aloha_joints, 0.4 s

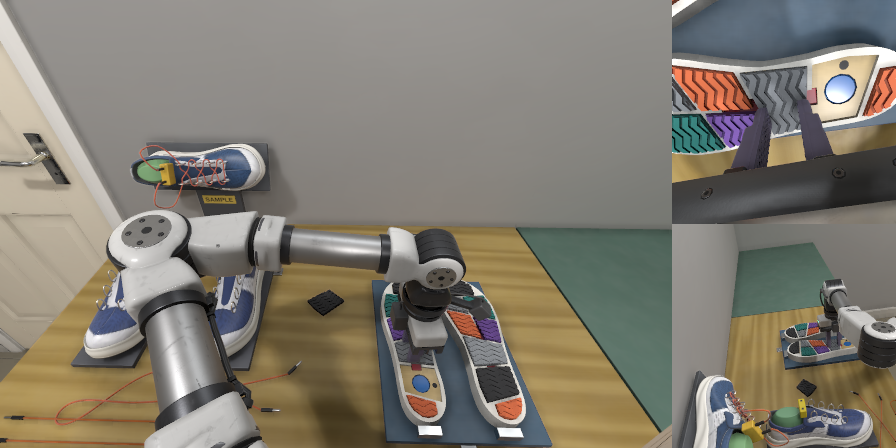R joints -15 99 88 132 82 85 -6, 460 -278 857, 0 0 -100, -93 36 0, 27. Torso joints 568. Base. Camera 248 -34 1372, 72 -32 -62, -40 -91 0
[-0.264, 1.723, 1.541, 2.307, 1.434, 1.487, -0.102, 0.25, 0.568, 0.000, 0.000, 0.000]

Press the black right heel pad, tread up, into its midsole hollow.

[-0.399, 1.715, 1.497, 2.239, 1.408, 1.537, 0.325, 0.62, 0.568, 0.000, 0.000, 0.000]
